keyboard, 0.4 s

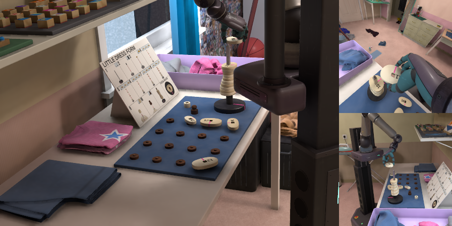R 219 464 1866, 1 92 40, 100 0 -2, 39, tips 15 9 125, 15 81 125, 7 44 65, -10 42 58, -22 41 53. Base. Camera 783, -3 37 93, 100 7 0

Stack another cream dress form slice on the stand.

> a17 r3 w42 i1 e17 x15 thumb -1 1 -1
